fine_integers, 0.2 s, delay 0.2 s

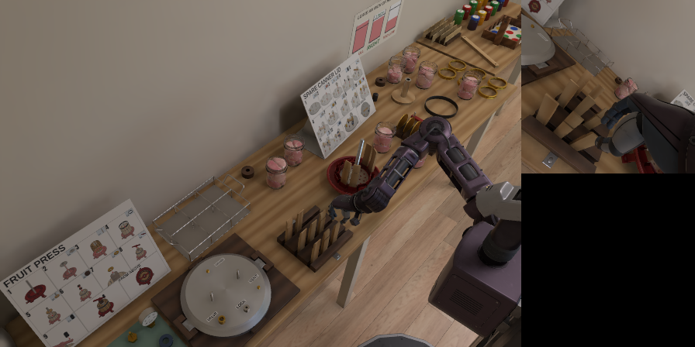R 473 -69 167, 0 0 -100, 100 -8 0, 20, tips 12 23 104, 20 56 106, 6 56 105, -8 33 56, -18 33 50. Base. Camera 105 755 1331, 44 -51 -74, -76 -65 0
47330,-6864,16687,23071,21295,2,2027,1237,2282,10441,1955,5563,10565,551,5574,10532,-809,3337,5571,-1788,3268,4986,0,0,0

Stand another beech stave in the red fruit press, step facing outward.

47621,-7473,13236,23172,21202,4,2028,1235,2298,10439,1957,5557,10566,550,5568,10535,-813,3330,5572,-1813,3285,5030,9,-16,0
